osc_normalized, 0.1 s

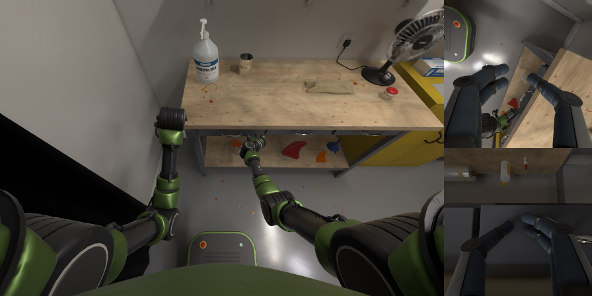R 728 -201 782, 82 0 -58, -5 100 -8, 12, tips 0 -15 145, 12 13 147, -12 15 147. L 565 185 1018, 14 4 -99, 96 26 14, 29, tips 0 24 145, 12 -22 147, -12 -22 146. Base. Head 0 58. Camera 102 0 1639, 53 0 -85, 0 -100 0

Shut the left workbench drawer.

[0.010, 0.003, 0.000, 0.000, 0.000, 0.000, 0.74, 0.000, 0.000, 0.000, 0.000, 0.000, 0.000, 0.000, 0.000, 0.000, 0.000, 0.000, 0.000, 0.000, 0.000, 0.000, 0.54, 0.000, 0.000, 0.000, 0.000, 0.000, 0.000, 0.000, 0.000, 0.000, 0.000, 0.000, 0.000, 0.000, 0.000]
